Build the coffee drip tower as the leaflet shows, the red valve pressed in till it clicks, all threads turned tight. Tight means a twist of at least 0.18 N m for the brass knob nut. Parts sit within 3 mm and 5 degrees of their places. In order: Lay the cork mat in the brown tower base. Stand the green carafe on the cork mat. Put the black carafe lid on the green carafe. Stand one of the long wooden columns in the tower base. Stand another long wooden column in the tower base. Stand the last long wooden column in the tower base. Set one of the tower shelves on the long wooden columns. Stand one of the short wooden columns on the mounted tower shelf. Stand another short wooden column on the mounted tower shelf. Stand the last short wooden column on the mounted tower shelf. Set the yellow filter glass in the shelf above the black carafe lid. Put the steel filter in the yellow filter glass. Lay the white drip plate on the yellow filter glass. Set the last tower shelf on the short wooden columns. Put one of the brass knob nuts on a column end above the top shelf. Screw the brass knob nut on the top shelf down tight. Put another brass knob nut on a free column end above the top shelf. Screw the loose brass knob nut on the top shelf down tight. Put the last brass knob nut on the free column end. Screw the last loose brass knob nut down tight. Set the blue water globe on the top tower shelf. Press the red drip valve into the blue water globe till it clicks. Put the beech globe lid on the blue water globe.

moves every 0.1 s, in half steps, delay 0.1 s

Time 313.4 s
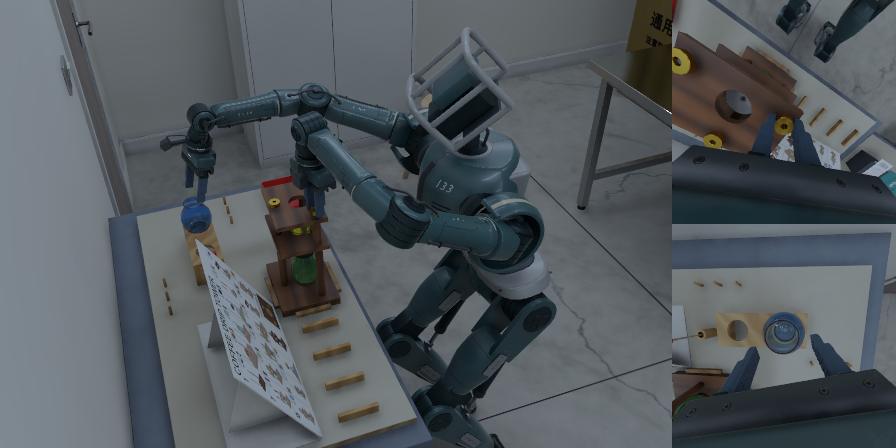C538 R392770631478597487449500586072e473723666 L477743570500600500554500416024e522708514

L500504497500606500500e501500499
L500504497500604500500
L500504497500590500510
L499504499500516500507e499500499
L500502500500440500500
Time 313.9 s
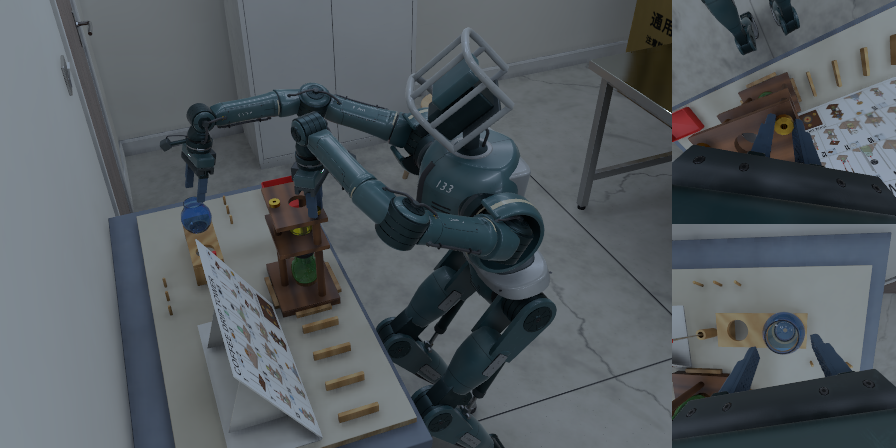C538 R392770631478597487449500586072e474723666 L477743570500600500470500405025e521710514

L501498501500406500500
L500498500500398500500
L500500500500396500500e516474507
L499500501500398500500
L500498500500398500500
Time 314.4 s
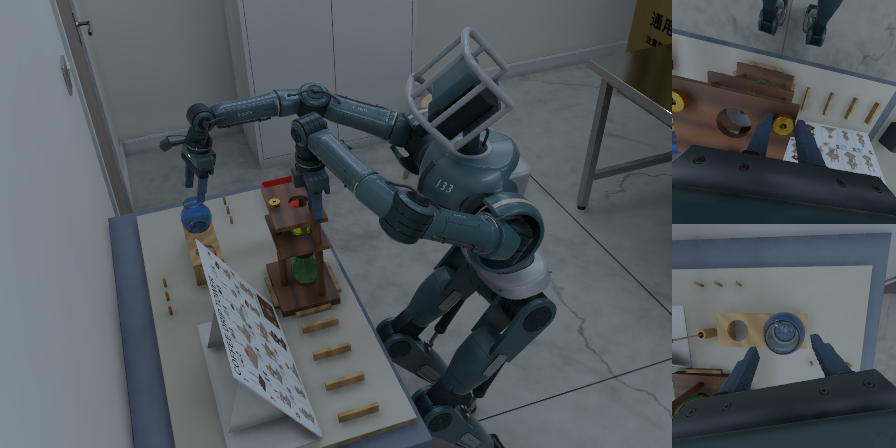C538 R392770631479597487449500586072e473723666 L476743569500600500540500408031e524704514

L500500500500398500500e514476508
L500500500500396500500
L499500501500398500500
L499500501500398500500e516476512
L500498500500396500500
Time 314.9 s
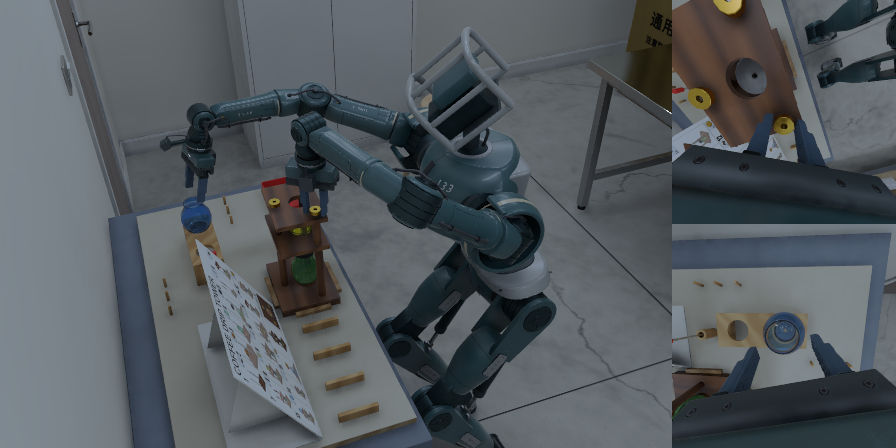C538 R392770631478597487449500586072e473723666 L476743570500600499598499481031e528698517

L500498500500398500500
L500500500500398500500e520474516
L500500500500398500500
L500500500500398500500
L500500500500398500500e519476521
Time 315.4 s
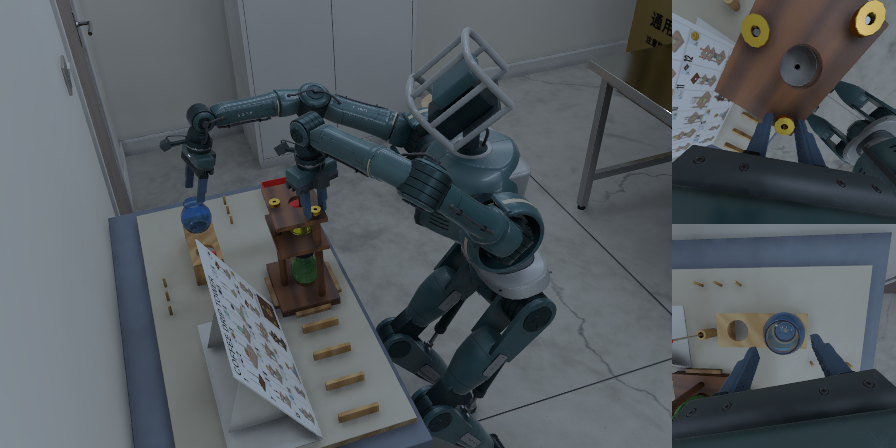C538 R392770631479597487449500586072e473723666 L476743570501600500571500570031e533691521

L500500500500400500500
L501500501499398501500
L501500499499398501500e521476528
L501500499500398500500e515484522
L500498500500398500500e506494511
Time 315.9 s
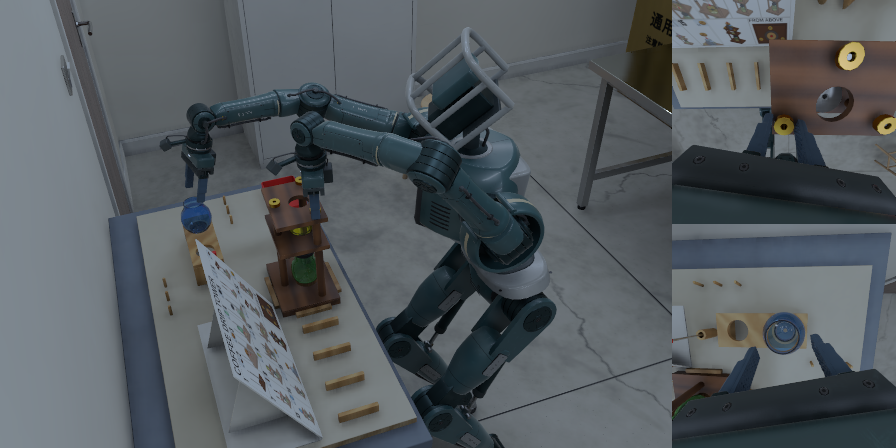C538 R392770631479597487449500586072e473723666 L476743569500600500482500598031e538685527

L500500500500398500500e500498506
L500500500500412500488e496502496
L500500500500482500500
L500500500500560500500
L500500500500596500500
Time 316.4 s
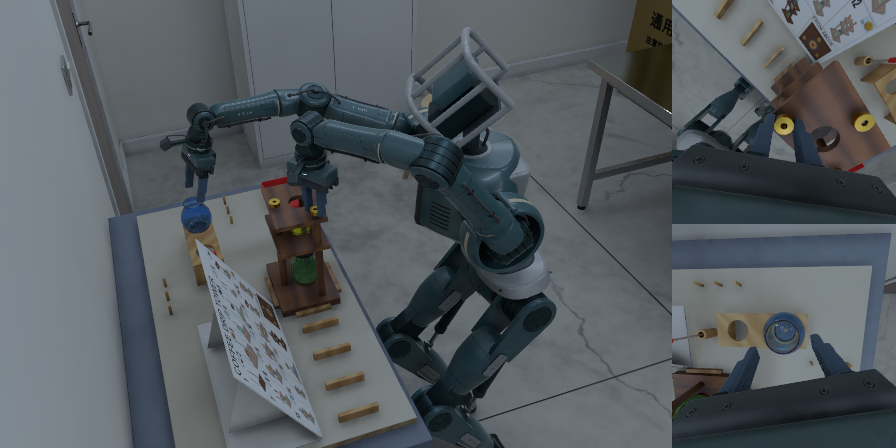C538 R392770631478597487449500586072e473723666 L476743570500600500420500560027e538685527

L499500499500602500500
L499500499500602500493
L499500499500602500504
L499500499500602500500
L499500499500602500500
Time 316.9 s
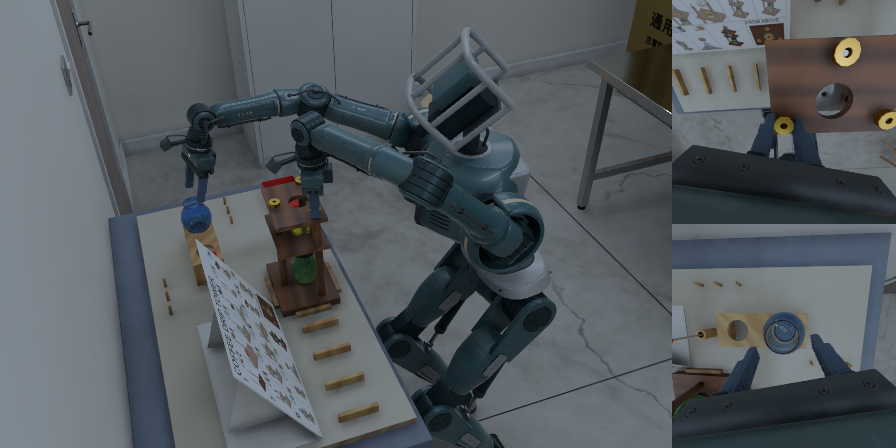C538 R392770631478597487449500586072e474723666 L476743570500600500506500600026e532692520

L499500499500602500500e485520486
L499500499500604500500
L499500499500602500500
L499500499500602500500
L499498499500602500500e487520493
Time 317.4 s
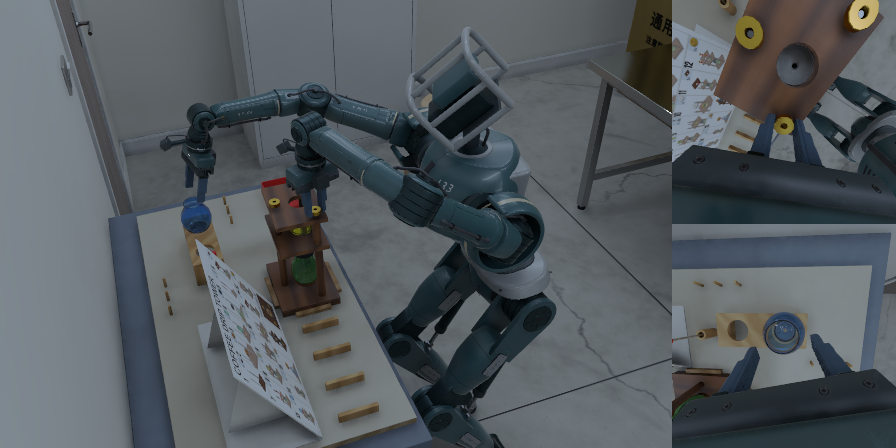C538 R392770631478597487449500586072e473723666 L476743570500600500586500551026e527699516

L499498499500602500500
L499498499500600500500
L499498499500602500500
L500498497500602500500
L501500499500604500500e490518496
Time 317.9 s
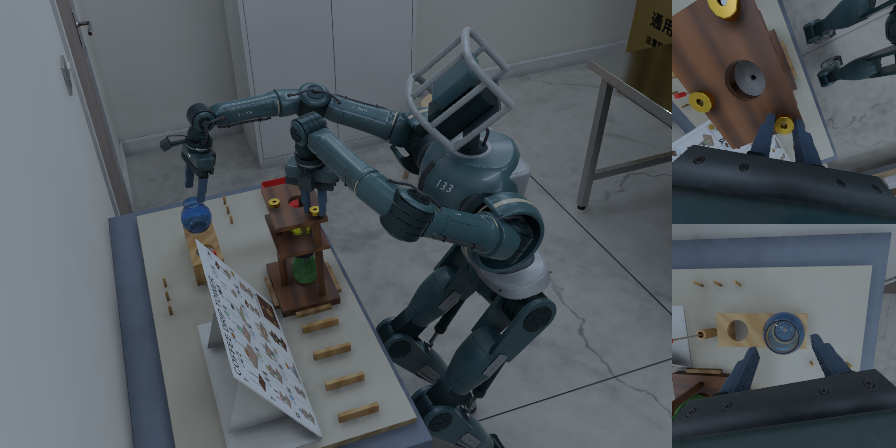C538 R392770631479597487449500586072e473723666 L476743570501600500591499458026e523705514

L500498497500602500500e494508500
L499498499500602500500e501498501
L499498499500604500500
L499498499500602500500e503496500
L500498497500600500500
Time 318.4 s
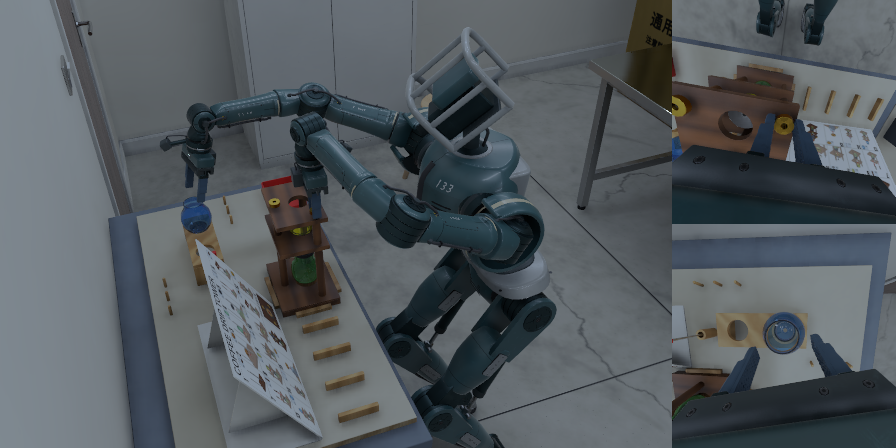C538 R392770631478597487449500586072e473723666 L476743570501600500525500403026e521709514

L500498497500594503500e497508497
L500498497500560503500
L500498497500522500500
hold
hold
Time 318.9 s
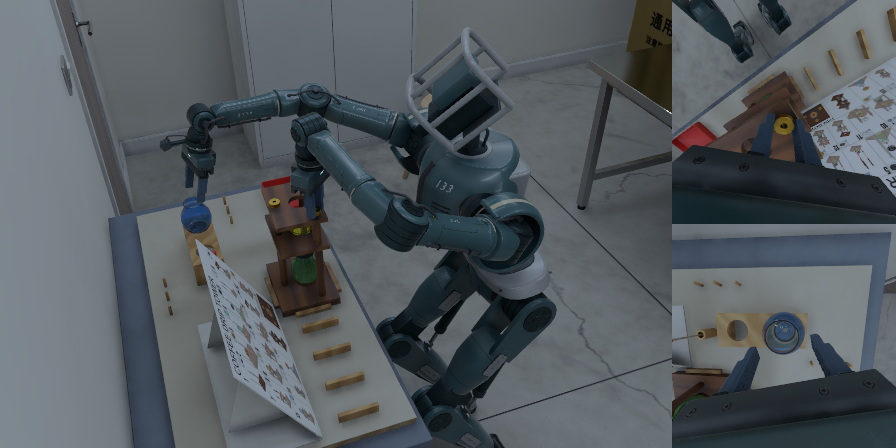C538 R392770631479597487449500586072e474723666 L476743570500600500453500412026e521710513

L500498497499456499510
L500498497499412499506
L501500501500396500500e514474505
L500502503500396500500
L501500501500398500500
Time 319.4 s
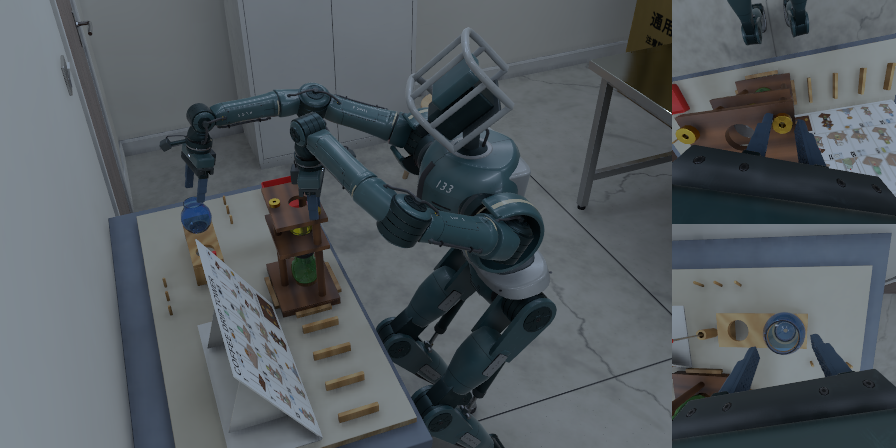C538 R392770631478597487449500586072e473723666 L476743569501600500502500400032e523706514

L500500500500396500500e513476507
L500500500500398500500
L500500500500398500500
L500500500500398500500e517474511
L499500501500398500500
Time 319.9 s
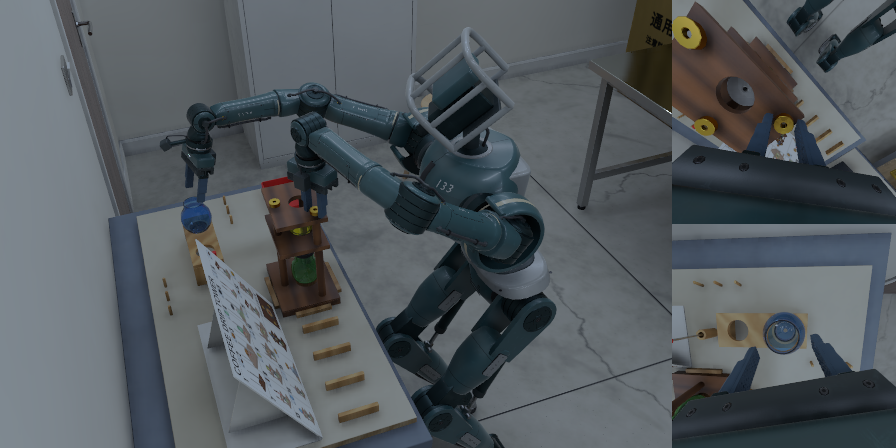C538 R392770631478597487449500586072e473723666 L476743569500600500578500437032e526701515

L501500501500398500500
L500500500500396500500e517474514
L500500500500398500500
L500500500500398500500
L500500500500398500500e519474521
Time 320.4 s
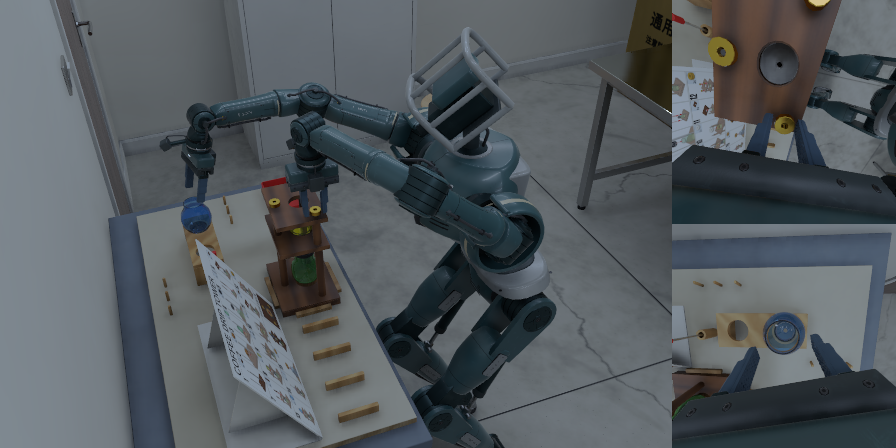C538 R392770631478597487449500586072e473723666 L476743569501600500592500538032e531694519

L500500500500398500500
L500500500500398500500
L500502500499398499500
L500500500499398499500e519476529
L500500500499398501500
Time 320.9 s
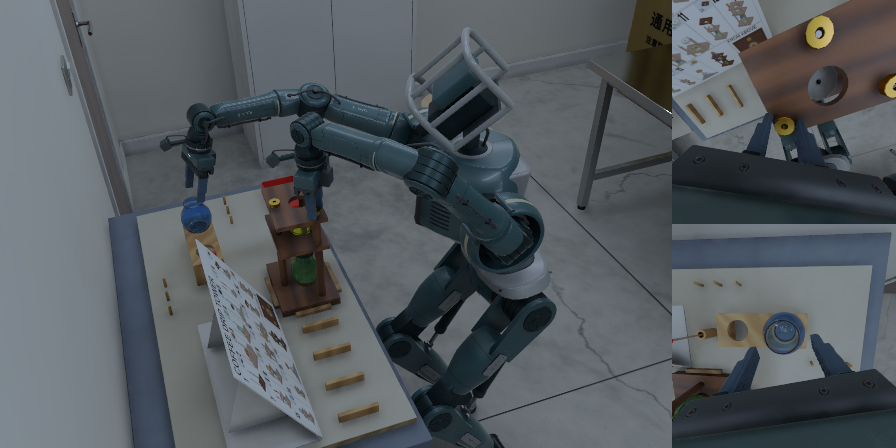C538 R392770631479597487449500586072e473723666 L476743569501600500521500598032e536688525

L501500501499398501500e513486518
L500500500500398500500e503496506
L499500499500396500500e501500501
L500500500500412500488e497502497
L501500501500484500500
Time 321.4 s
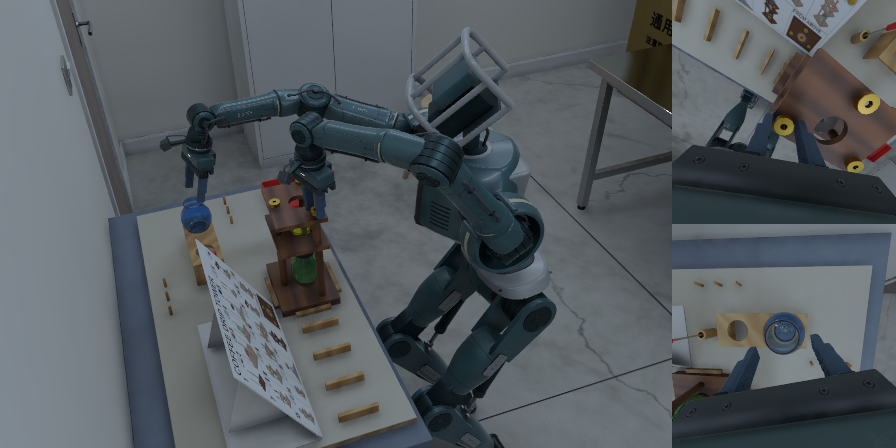C538 R392770631479597487449500586072e473723666 L476743569501600500431500572032e539684529

L500500500500560500500
L500500500500596500500
L500500500500604500500
L500500500500602500493
L500500500501602499504
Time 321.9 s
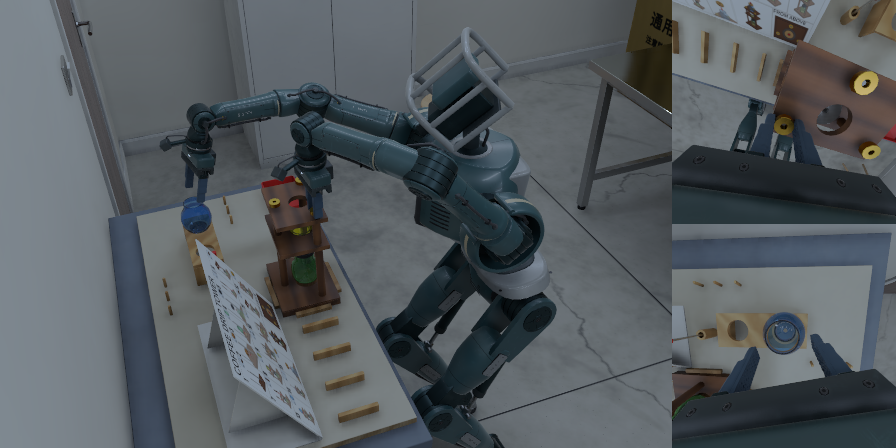C538 R392770631478597487449500586072e473723666 L476743570500600499468501595026e535689523

L500500500501602499500e484522482
L500500500500600500500
L500500500501600501500
L499500499501602501500
L499498499500602500500
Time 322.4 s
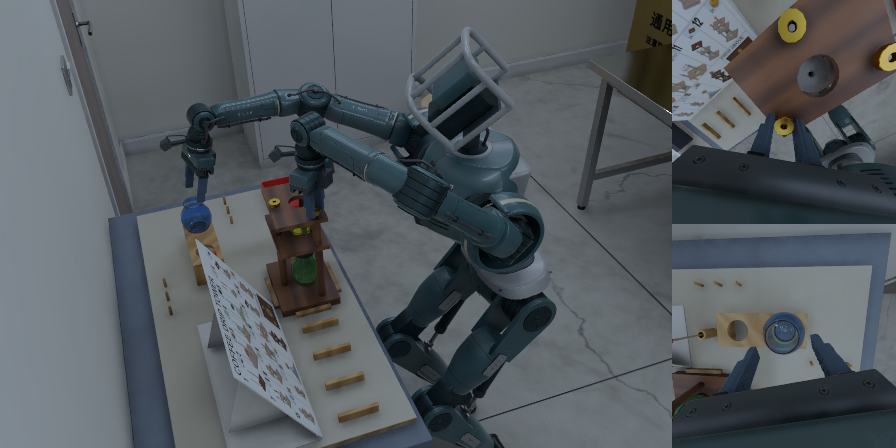C538 R392770631478597487449500586072e473723666 L476743570501600499552500585026e530696518

L500498497500602500500e487520490
L500498497500602500500
L500498497500602500500
L499498499500602500500
L499498499500602500500e489520495
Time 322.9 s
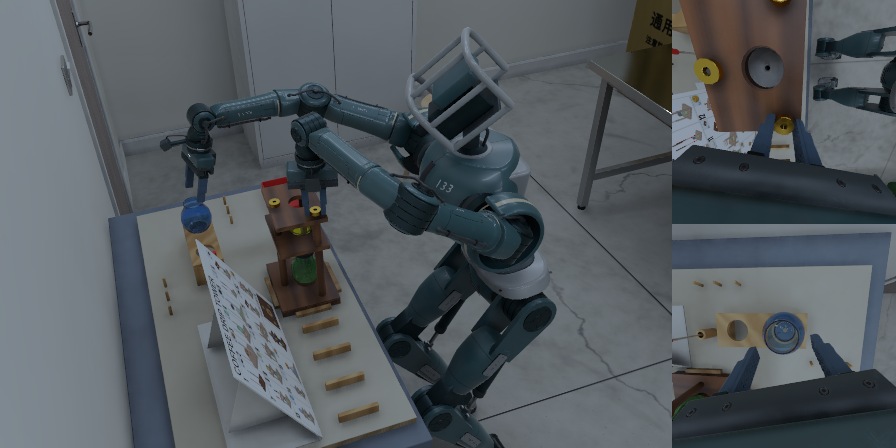C538 R392770631479597487449500586072e473723666 L476743570500600500600500505026e525702515

L499498499500602500500
L500498497500602500500
L500498497500602500500e490518496
L499498499500602500500e500500500
L499498499500604500500
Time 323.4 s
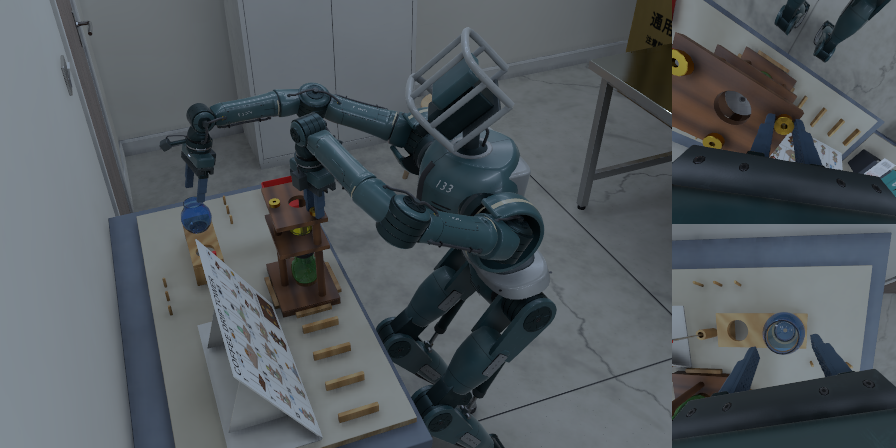C538 R392770631479597487449500586072e473723666 L476744570501600500553499415026e522708514

R500500500 L499498499500602500500e503498500
L499498499501602501500e506492500
L500498497500588503510
L500498497499516501506
L499498499500438500500
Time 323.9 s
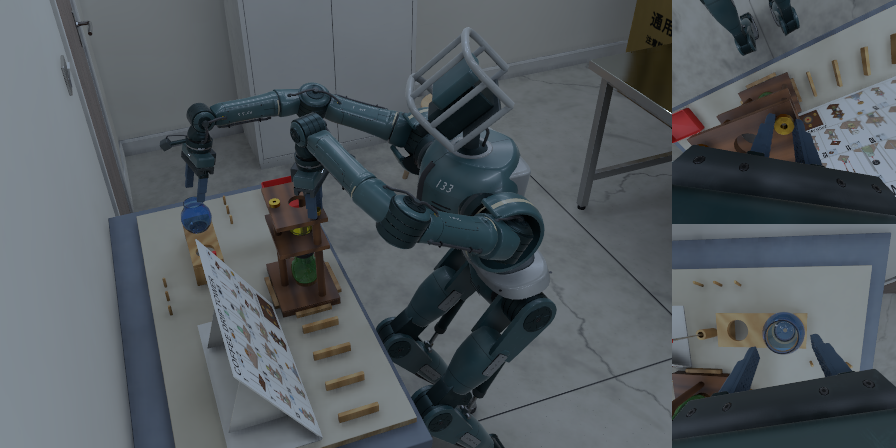C538 R392770631478597487449500586072e474723666 L476744570501600500469500405026e522708514

L500500503500404500500e513478504
L501502501500400500500
L501500501500398500500
L500500500500396500500e514476508
L500500500500396500500
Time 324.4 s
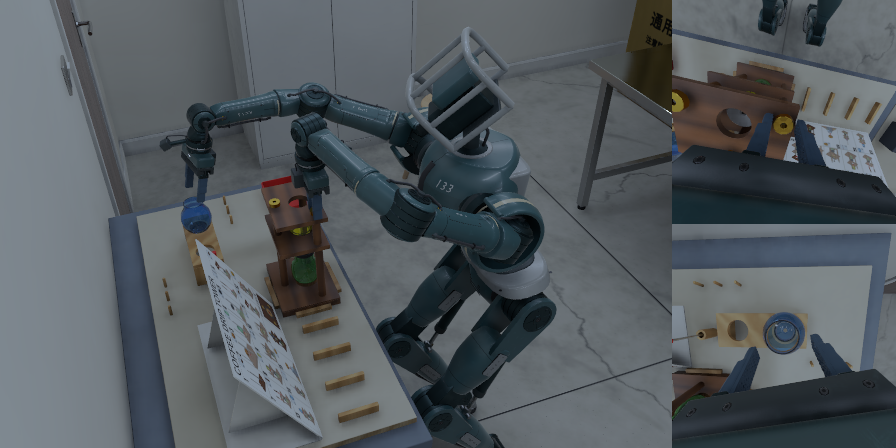C538 R392770631478597487449500586072e473723666 L476743569500600500539500408032e524704514

L500500500500398500500
L500500500500398500500e517474511
L500500500500398500500
L501500501500396500500
L500500500500398500500e517476514
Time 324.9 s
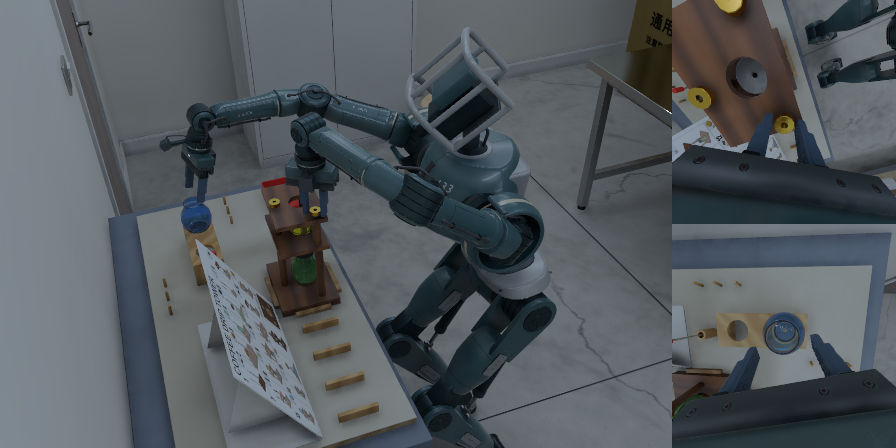C538 R392770631479597487449500586072e473723666 L476743569500600499596499472032e529697517

L500500500500398500500
L499500501500398500500
L500500500500398500500e519474521
L500500500500400500500
L501500501500400500500
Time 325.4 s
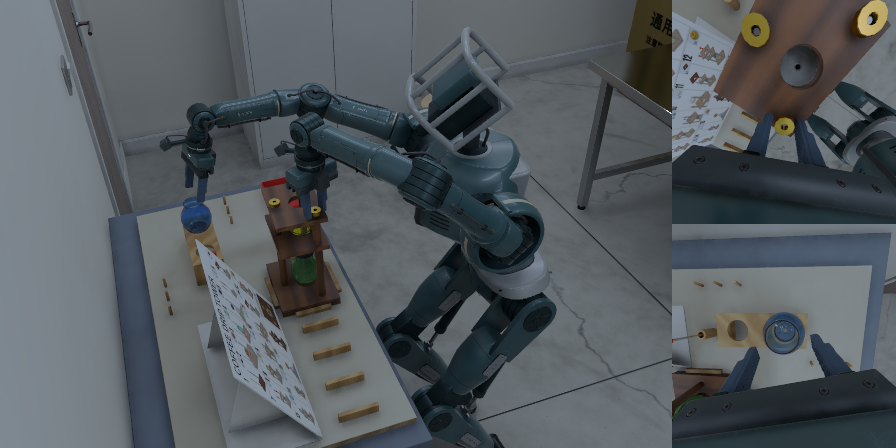C538 R392770631478597487449500586072e474723666 L476744570501600500577499564032e533691522

L500500500500398500500e519476526
L500500500499398501500
L500500500497398500500
L500500500500396500500e509490514
L500500500500396500500e500498500
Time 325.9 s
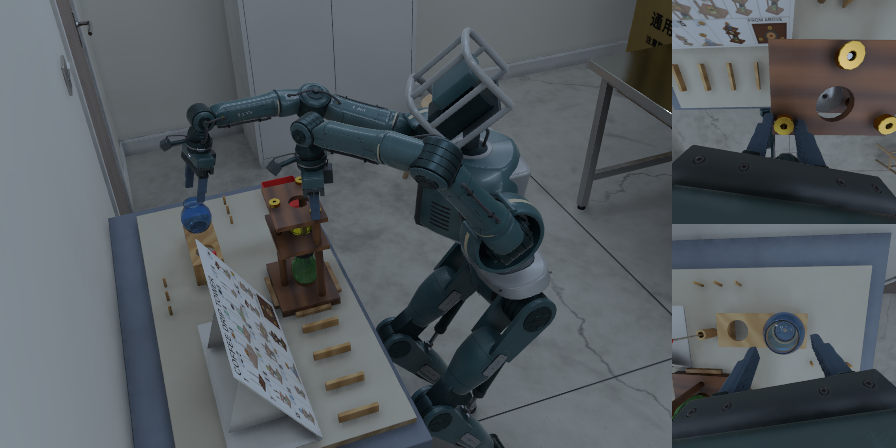C538 R392770631478597487449500586072e473723666 L476743569501600500482501598032e538684529

L500500500500398500500e498502496
L500500500500406500500e500498503
L500500500500440500500
hold
hold
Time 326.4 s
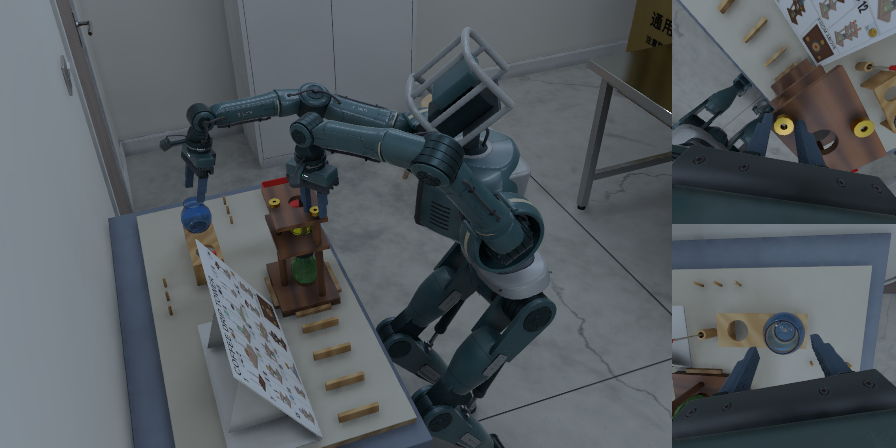C538 R392770631478597487449500586072e473723666 L476743569501600500415500552032e539684529

hold
L500500500500544500488
L500500500500586500500
L499500499500600500500
L499500499500602500500
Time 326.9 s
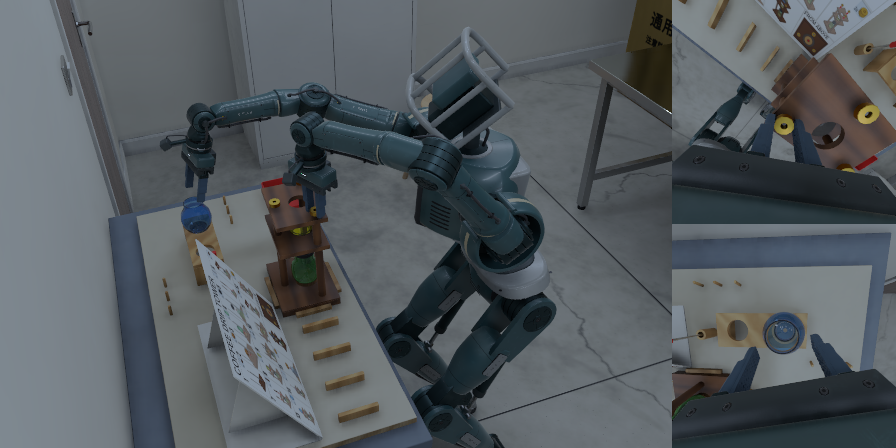C538 R392770631478597487449500586072e473723666 L476743570501600500435501576025e537686527

L499500499500602500500
L499500499500602500495e484522479
L499500499500604500500
L499500499501602499500
L499500499501602499500e484524485
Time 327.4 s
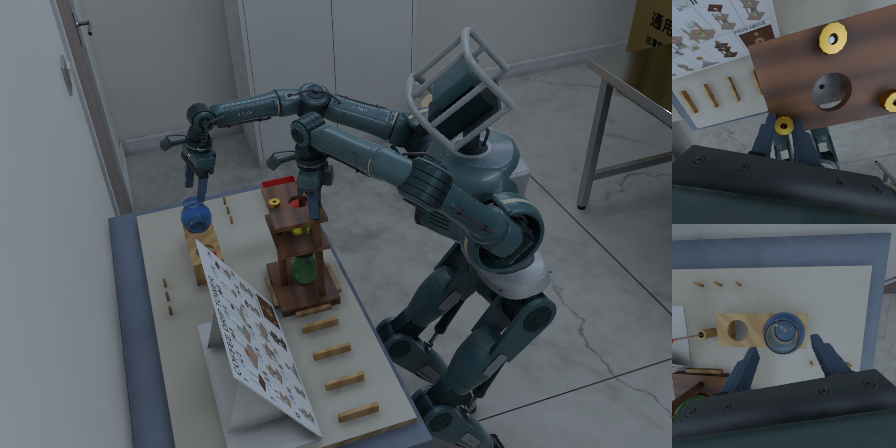C538 R392770631478597487449500586072e473723666 L476743570501600499526501597024e532692520

L499500499501602501500
L499500499501600501500
L499500499501602499500
L499500499501602499500e486522492
L499500499500602500500
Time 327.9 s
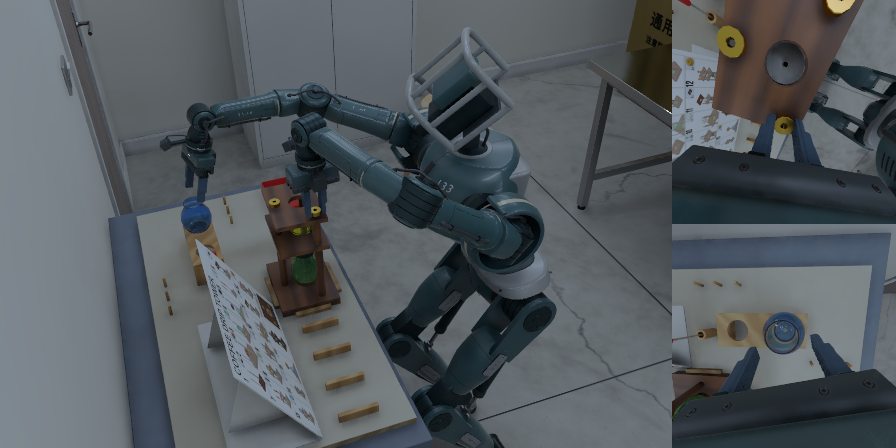C538 R392770631478597487449500586072e474723666 L476744570500600499591500542024e527700516

L500500500500602500500
L499500499500602500500
L499500499500602500500e489518495
L499500499500600500500
L499500499500602500500
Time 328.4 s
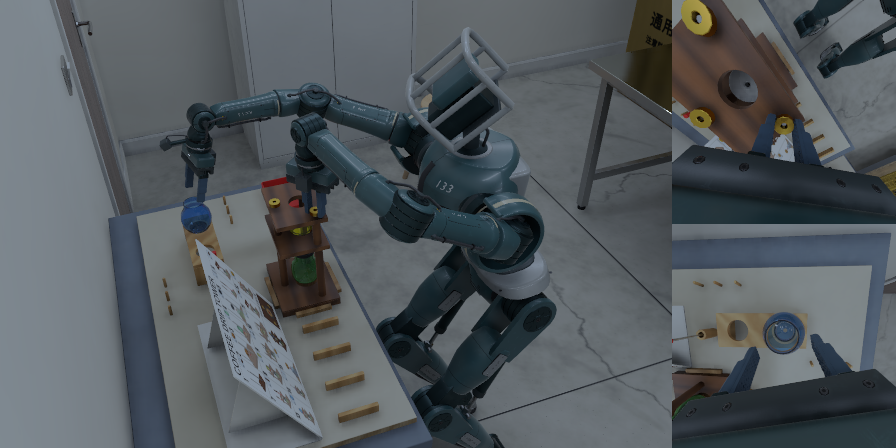C538 R392770631478597487449500586072e474723666 L476744570501600499586499449024e523705514

L499500499500604500500e494510497
L500500497500602500500e501498499
L500500497500602500500
L500500497500602500500
L500500497500590500510
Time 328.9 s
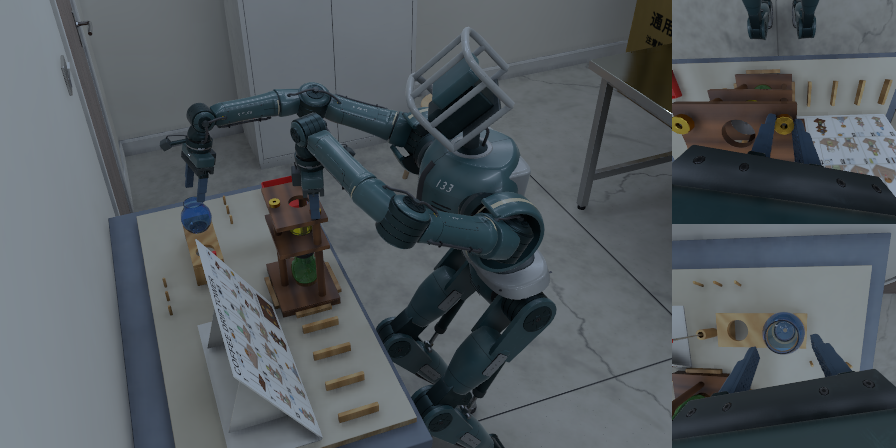C538 R392770631478597487449500586072e473723666 L476744570501600500497500400024e521709514

L500500497500516500507e503498500
L500500500500438500500
L500498503500404500500
L501500501500398500500
L500500500500398500500e514476502
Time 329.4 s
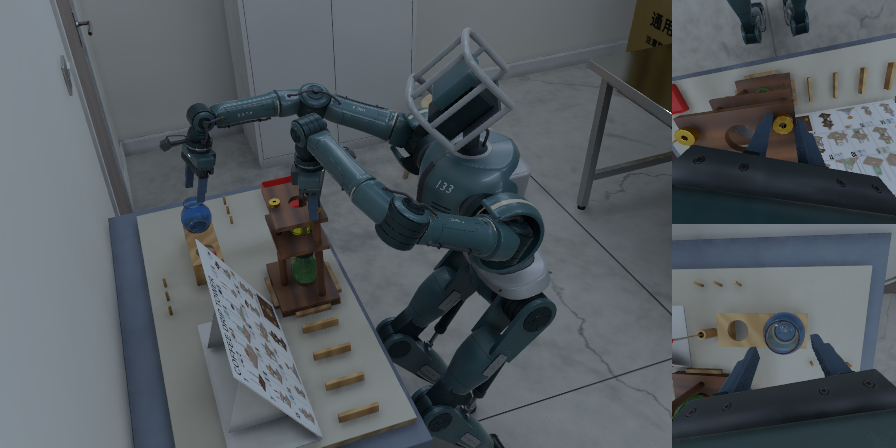C538 R392770631479597487449500586072e473723666 L476744569501600499502499400031e522708514

L500500500500396500500
L501500501500396500500
L501500501500398500500e516476507
L500500500500398500500
L500500500500396500500
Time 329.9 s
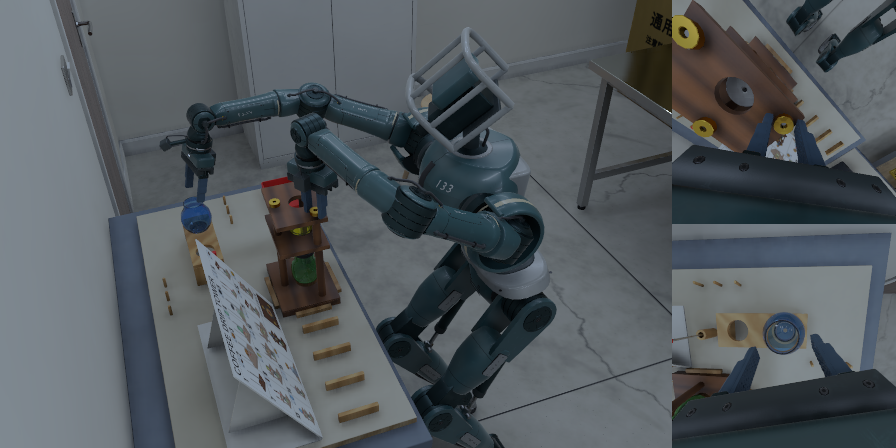C538 R392770631479597487449500586072e473723666 L476744569501600499584499445031e525702515

L500500500500398500500
L500500500500398500500e517474511
L500500500500398500500
L500500500500398500500
L500500500500398500500e520474516
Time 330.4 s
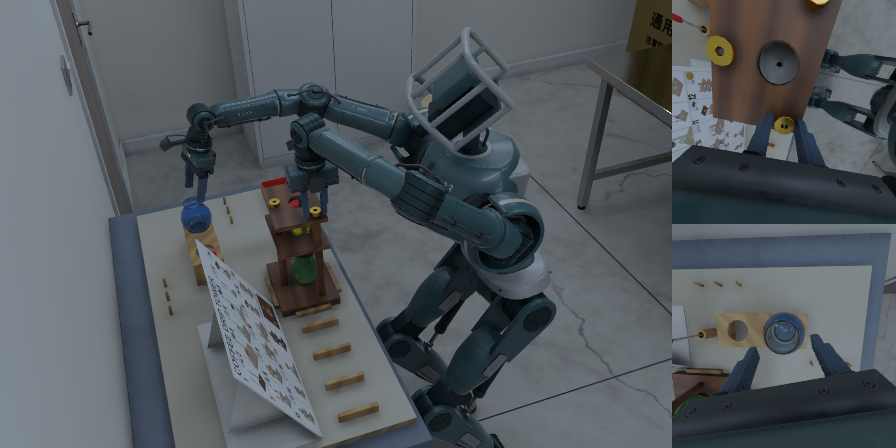C538 R392770631478597487449500586072e473723666 L476744569501600500592499538031e529696518

L499500501499398501500
L501500501499398501500
L500500500500396500500
L500500500500398500500e519474524
L500500500500398500500
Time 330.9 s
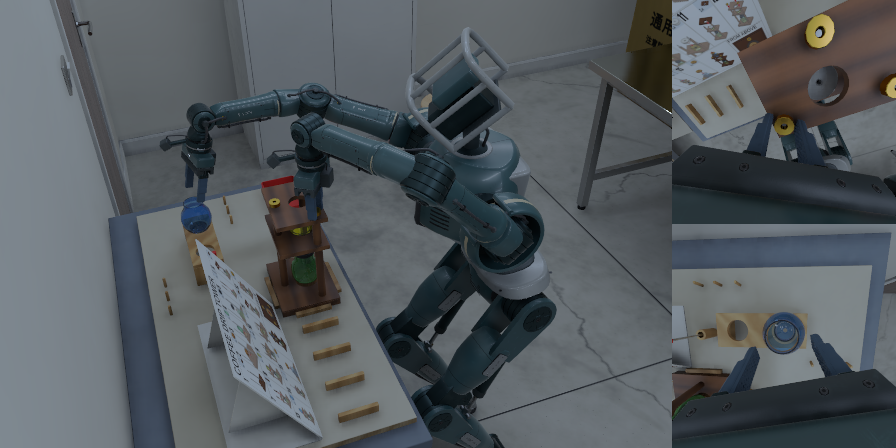C538 R392770631479597487449500586072e473723666 L476744569500600500530500595031e534690523

L501500501500398500500
L500500500500398500500
L500500500499396499500e512488520
L500500500500412500488e499500501
L500500500500486500500
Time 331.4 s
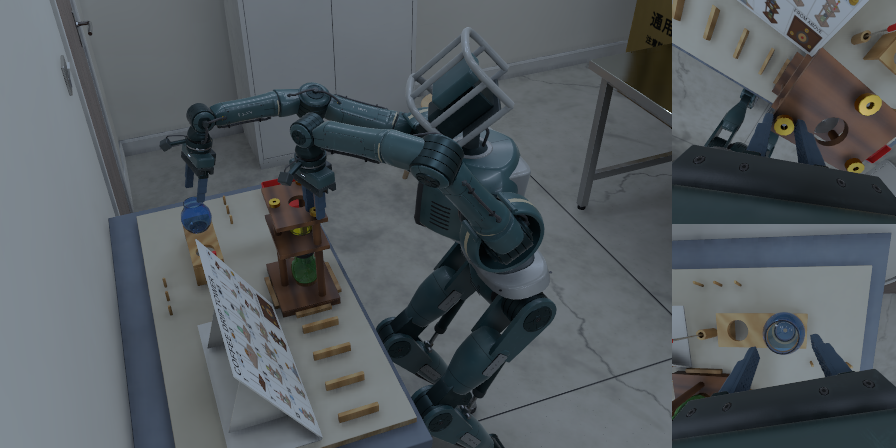C538 R392770631479597487449500586072e473723666 L476744570501600500430500571031e539684529

L499500499500560500500
L500500500500596500500
L499500499500602500500
L499500499500604500493
L499500499500604500504
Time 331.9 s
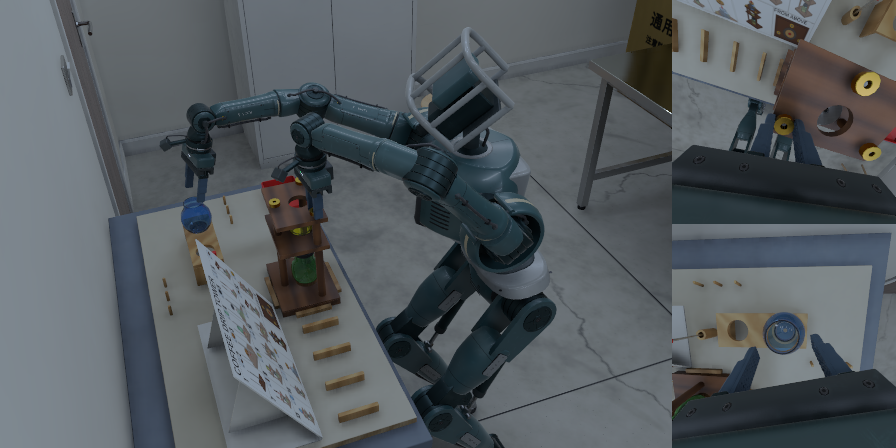C538 R392770631478597487449500586072e473723666 L476744570501600500468501595026e534689523

L499500499500602500500
L499500499501602501500e485522483
L499500499503602500500
L499500499500604500500
L499500499500604500500
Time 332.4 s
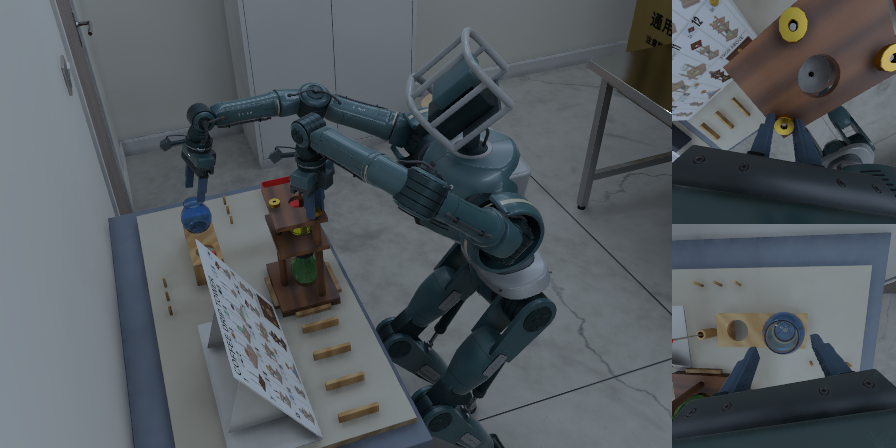C538 R392770631478597487449500586072e473723666 L476744570500600500560500580026e530696518

L499500499500600500500
L499500499500602500500e487520490
L499500499500604500500
L499500499500604500500
L499500499500602500500
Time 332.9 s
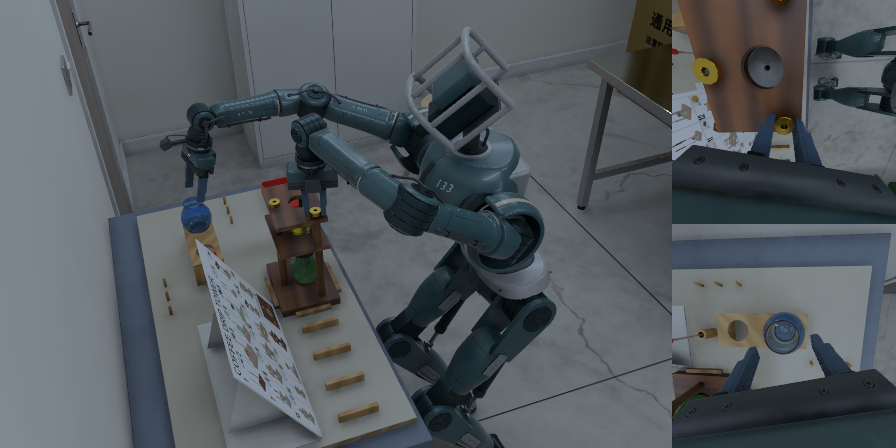C538 R392770631478597487449500586072e473723666 L476744570500600500600500495026e525703515

L499498499500602500500e490518496
L499498499500602500500
L499498499500602500500
L500500497500604500500e499504499
L500500497500604500500
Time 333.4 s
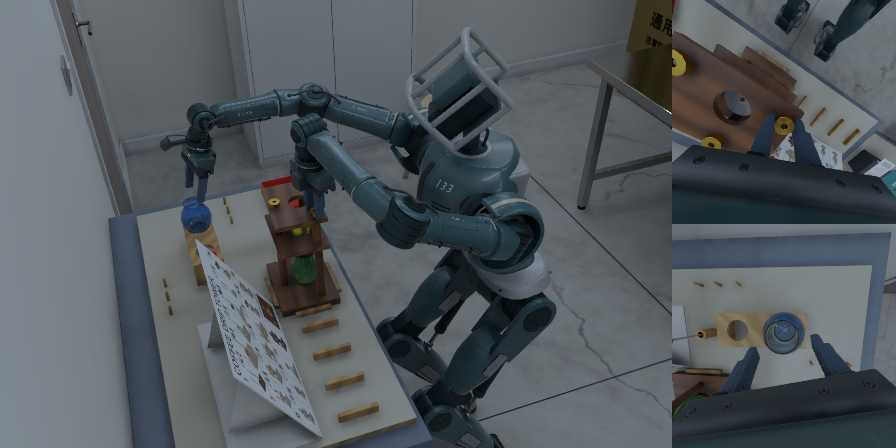C538 R392770631479597487449500586072e473723666 L476744570501600500561499421026e521709514

L500500497500602500500e503496500
L499500499500600500500e504492501
L500498497500596500500
L500498497500560500500
hold
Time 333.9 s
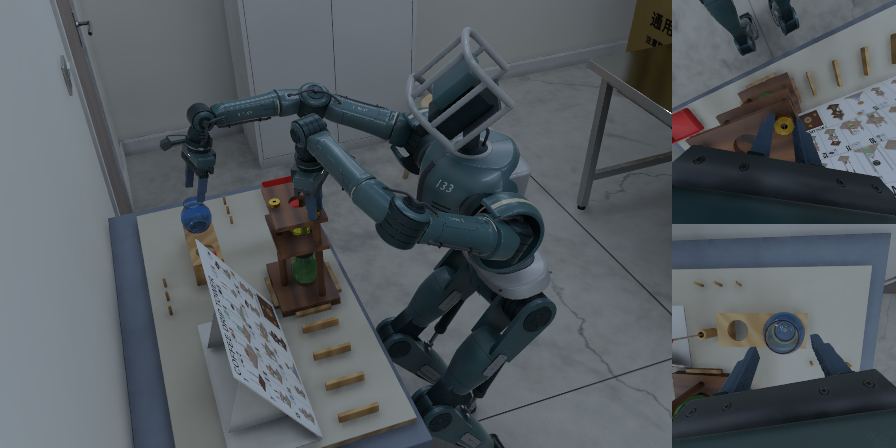C538 R392770631478597487449500586072e474723666 L476744570501600500461500408026e521709514

hold
hold
L500498497500456500510
L500500497500414500506e513476504
L500500497500398500500
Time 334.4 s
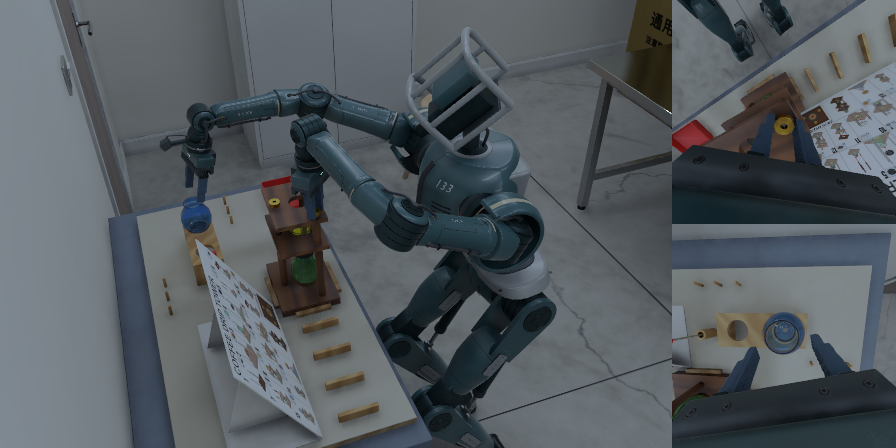C538 R392770631478597487449500586072e474723666 L476744570501600500464500407026e521709513

L501498501500396500500
L500500503499396499500
L501500501499396499500e514476508
L500500500500398500500
L500500500500398500500
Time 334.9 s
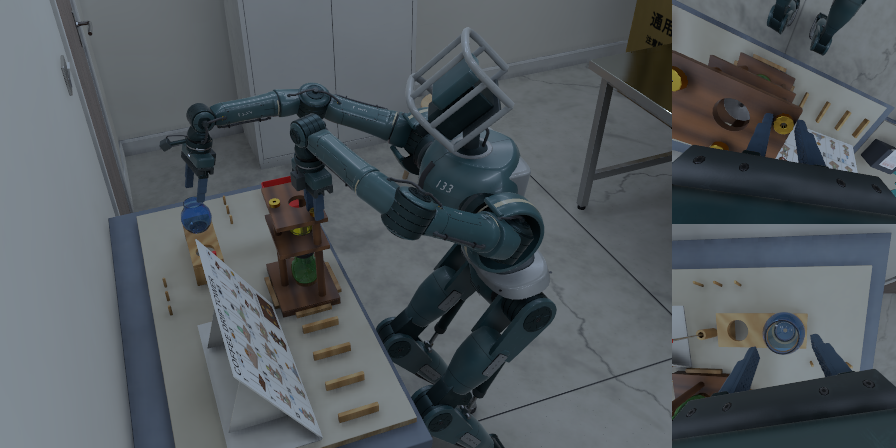C538 R392770631479597487449500586072e473723666 L476744569501600500557499418032e525703515

L499502501500398500500e516476509
L500500500500398500500
L501500501500398500500
L501500501500400500500e519474515
L500500500500396500500
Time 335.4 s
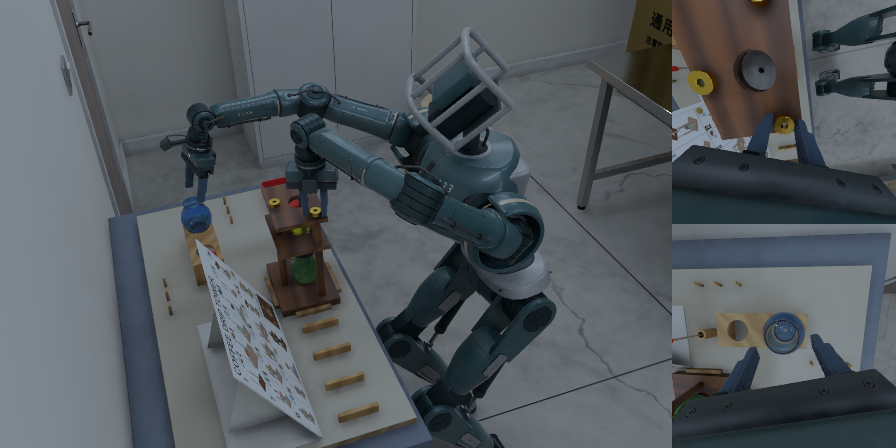C538 R392770631478597487449500586072e473723666 L476744569501600500600499491032e529697517

L500500500499396501500
L500500500500398500500
L500500500500398500500e519472524
L500500500500396500500
L500500500499398499500
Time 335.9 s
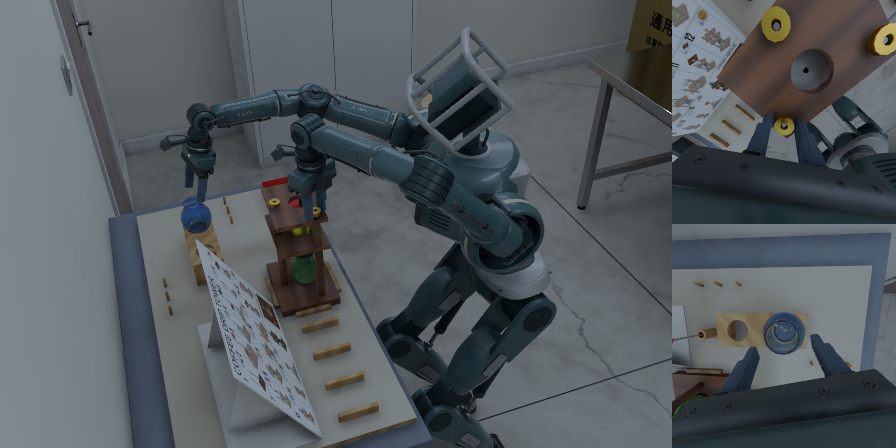C538 R392770631479597487449500586072e473723666 L476744569501600500556500583032e534690522

L500500500499398499500
L500500500499400501500e521476531
L500500500499398501500e515484519
L500500500500398500500e503496506
L500502500500398500500e501500501
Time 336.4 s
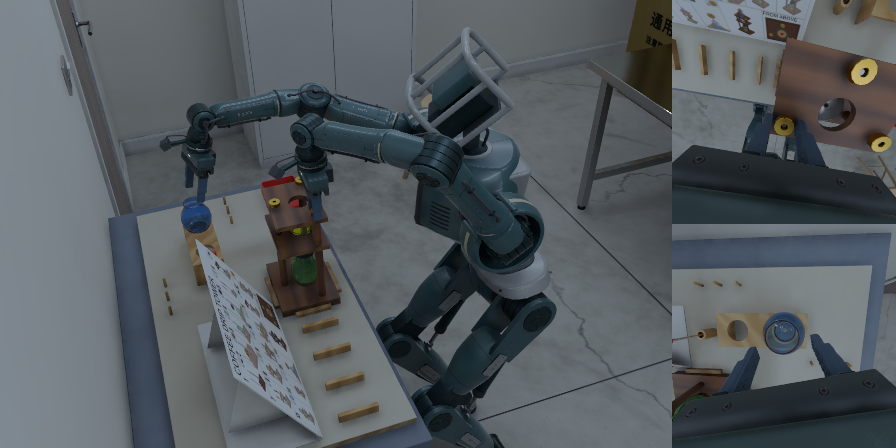C538 R392770631478597487449500586072e473723666 L476744570500600499463501593032e539684529

L500500500500410500484e499502499
L501498501500484500500
L500500500500560500500
L500500500500596500500
L500500500500602500500
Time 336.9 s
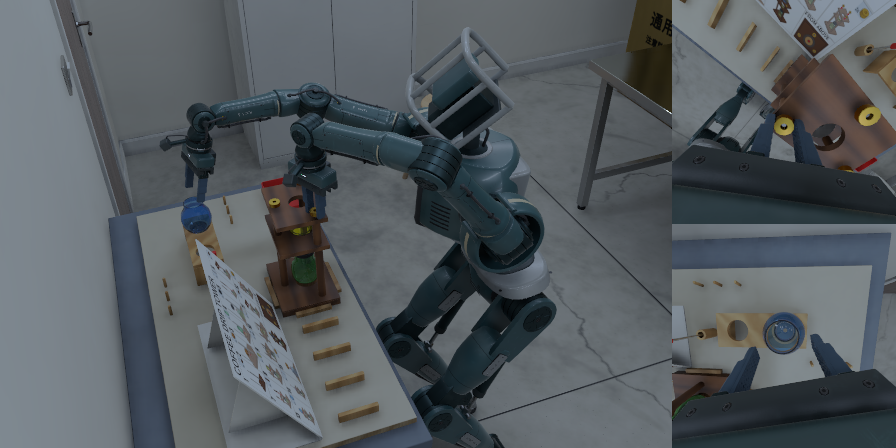C538 R392770631479597487449500586072e473723666 L476744570501600500427501569026e537686527

L500500500500602500500
L500500500501602499500
L500500500501600499500e484522482
L500500500500600500500
L499500499501600501500
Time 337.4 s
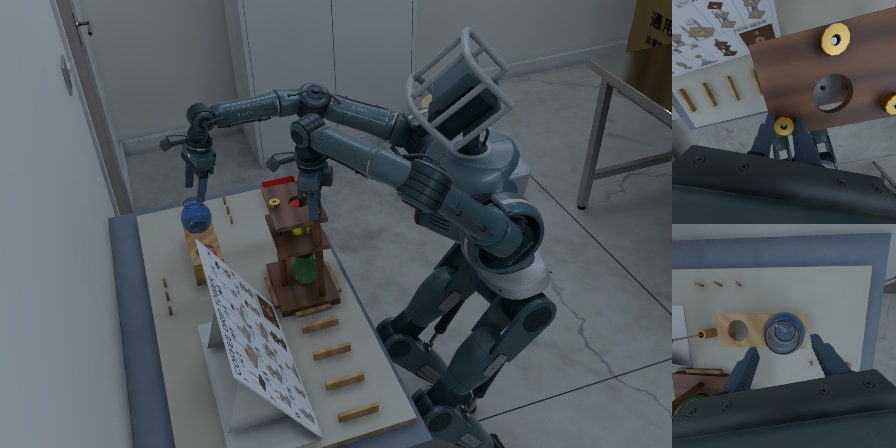C538 R392770631478597487449500586072e474723666 L476744570501600499515500599026e532693520

L499500499501602499500
L499500499501600499500
L499500499501600501500e488520489
L499500499501600501500
L499498499500600500500
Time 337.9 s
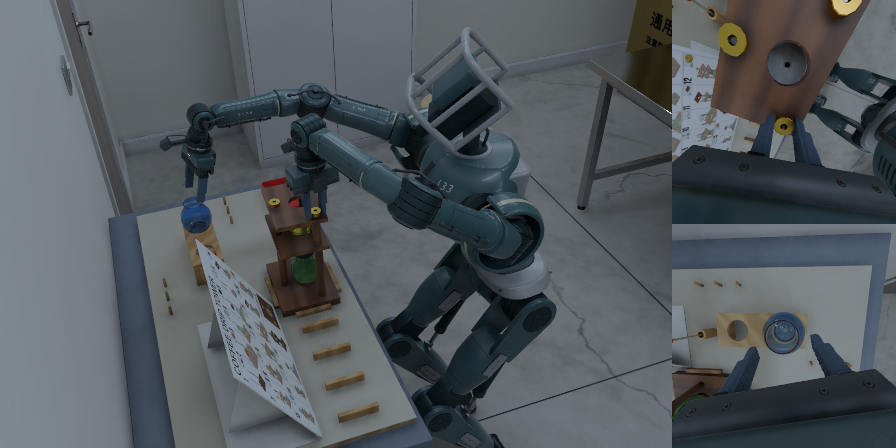C538 R392770631478597487449500586072e474723666 L476744570500600500593500537025e527699516

L499498499500600500500
L499498499500600500500e487518493
L499498499500600500500
L500498500500602500500
L500498500500600500500
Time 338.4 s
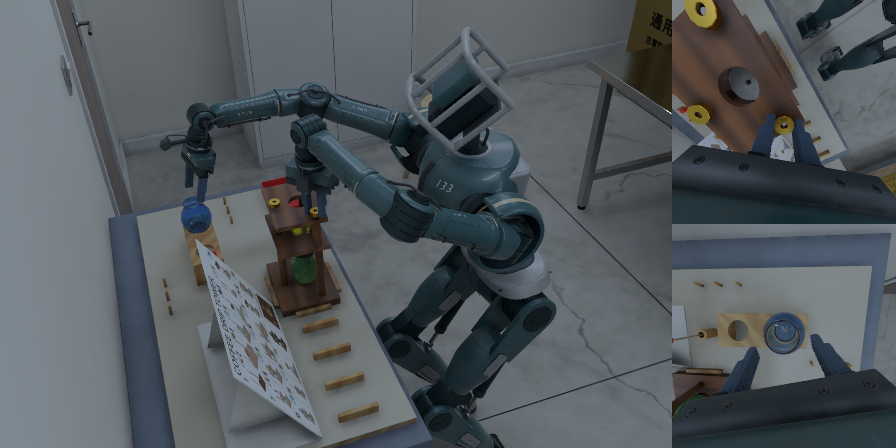C538 R392770631478597487449500586072e473723666 L476744569501600500584499445024e523706514

L500498500500594500500e491516497
L501498499500558500500
hold
L501498499500504500500
hold
